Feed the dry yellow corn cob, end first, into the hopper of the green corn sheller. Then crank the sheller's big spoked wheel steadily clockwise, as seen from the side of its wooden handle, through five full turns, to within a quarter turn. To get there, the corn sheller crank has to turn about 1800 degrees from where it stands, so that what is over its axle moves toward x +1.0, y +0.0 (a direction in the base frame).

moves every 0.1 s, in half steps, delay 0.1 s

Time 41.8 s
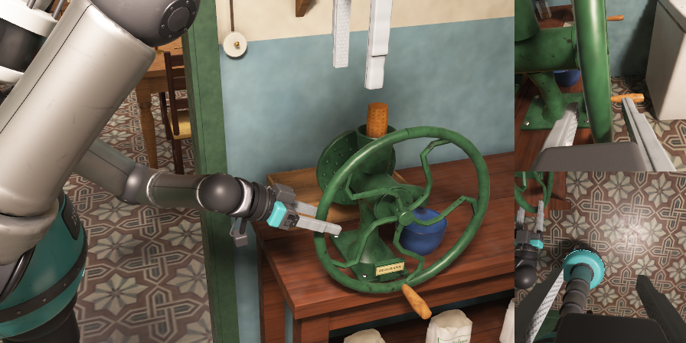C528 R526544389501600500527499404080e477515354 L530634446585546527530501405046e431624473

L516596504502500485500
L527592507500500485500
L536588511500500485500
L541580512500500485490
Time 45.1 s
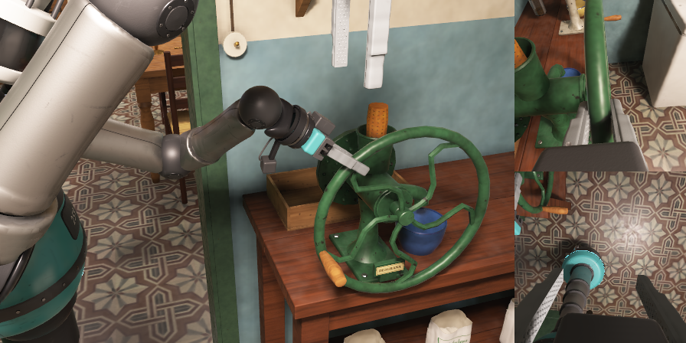C528 R526544389501600500526499404080e477514354 L546605450576561523528503404020e454608471

L604448525498504507500e562426468
L602464524500502506500e554430462
L595478521499502504500e545436459
L577490516498502501500e532452464
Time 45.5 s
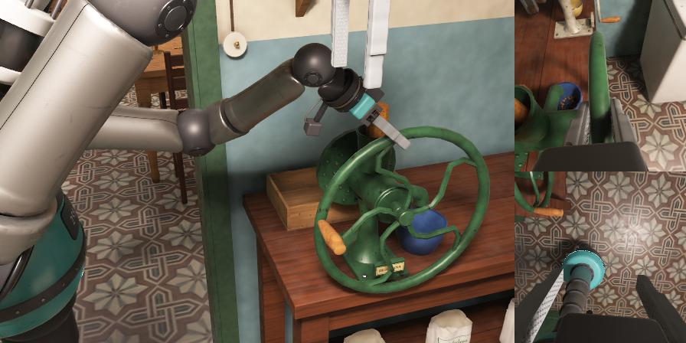C528 R526544389501600500526499404080e477514354 L565597455570568520526502403020e467592464

L557496511e518468476
L535500507e511484487
L523500502501500496500e504494493
L517502502e501500496
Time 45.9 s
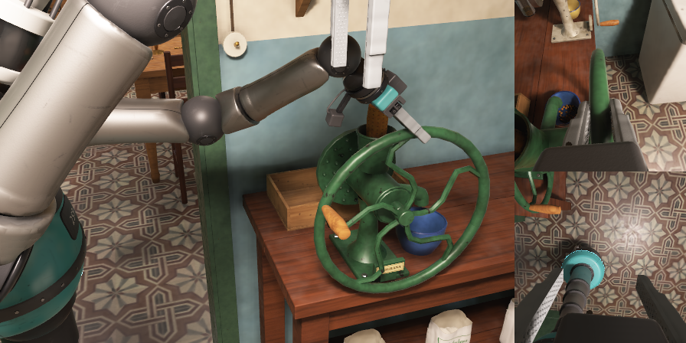C528 R526544389501600500526499404080e477514354 L572596457569569519525502403020e472584459

Le501498498
hold
hold
L513512501501500498526
